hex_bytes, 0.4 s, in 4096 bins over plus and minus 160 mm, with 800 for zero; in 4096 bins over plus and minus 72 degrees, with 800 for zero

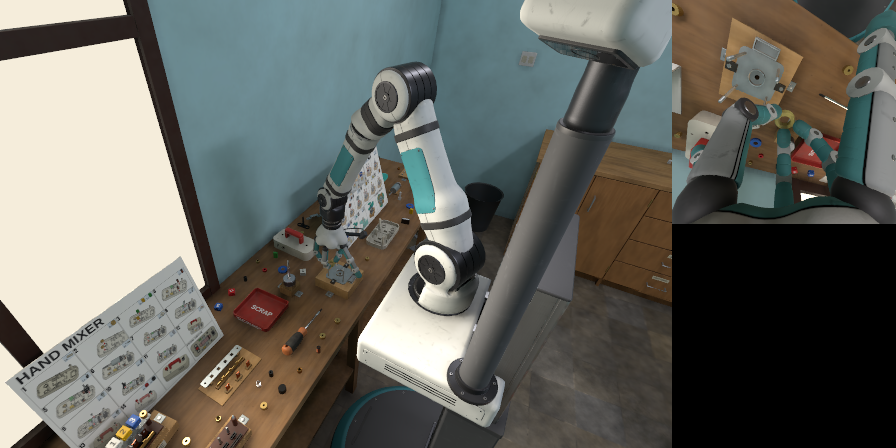R -3 811 876, -1 100 -1, -85 -1 -52, 22, tips 0 -18 146, 109 -36 133, 11 16 146, -11 15 146, -109 -35 133. Base. Camera 958, 1 60 80, 100 -2 0

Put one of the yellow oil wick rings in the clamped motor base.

7025AF7EC8017FB7E4F43800800800800800800800800800800800800800800800800800800
